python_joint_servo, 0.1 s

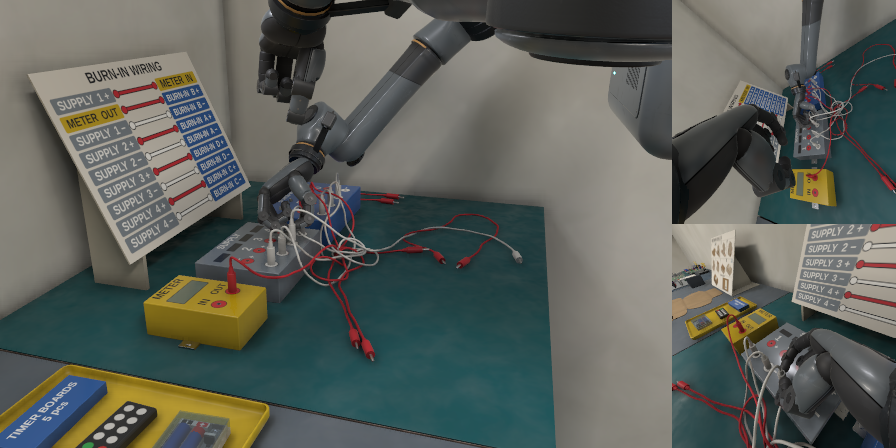R joints 72 53 -113 73 4 34 129, 579 -96 69, -43 53 -73, 85 50 -14, 0, tips 17 36 108, 25 57 109, 6 45 63, -14 43 56. L joints 51 79 -46 136 77 -51 8, 501 99 293, 17 -1 -99, -48 87 -9, 7, tips 17 -30 108, 25 -63 109, 6 -44 75, -13 -40 66. Torso joints 702. Base. Camera 252 762 424, 26 -90 -35, -96 -28 0
right.servo_j([1.253, 0.922, -1.981, 1.269, 0.065, 0.589, 2.252])
right.gripper.move(0.000)
right.move_thumb(0.017, 0.036, 0.108)
right.move_index(0.025, 0.057, 0.109)
right.move_middle(0.006, 0.045, 0.063)
right.move_ring(-0.014, 0.043, 0.056)
left.servo_j([0.898, 1.383, -0.803, 2.369, 1.352, -0.897, 0.138])
left.gripper.move(0.007)
left.move_thumb(0.017, -0.030, 0.108)
left.move_index(0.025, -0.063, 0.109)
left.move_middle(0.006, -0.044, 0.075)
left.move_ring(-0.013, -0.040, 0.066)
torso.move(0.702)
base.move(0.000, 0.000, 0.000)

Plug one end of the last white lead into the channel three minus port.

right.servo_j([1.267, 0.959, -1.974, 1.340, 0.031, 0.507, 2.232])
right.move_thumb(0.019, 0.046, 0.103)
right.move_index(0.024, 0.047, 0.103)
right.move_middle(0.006, 0.044, 0.068)
right.move_ring(-0.014, 0.041, 0.060)
left.move_index(0.026, -0.063, 0.109)
left.move_ring(-0.013, -0.041, 0.066)
